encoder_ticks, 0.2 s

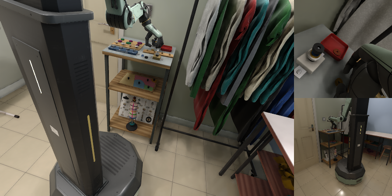R joints -20 18 78 -36 -92 82, 622 70 836, -1 2 -100, 42 -91 -2, 16, tips 23 32 129, 23 81 131, 8 52 89, -13 48 79. Torso joints 732. Base. Camera -347 -454 1209, 71 37 -60, 54 -83 13
1825,2250,2936,1642,1006,2981,16,23,32,129,23,81,131,8,52,89,-13,48,79,732,0,0,2048

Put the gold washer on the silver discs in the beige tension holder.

1826,2251,2923,1642,1017,2988,16,23,31,128,23,81,131,8,52,89,-13,49,79,732,0,0,2048
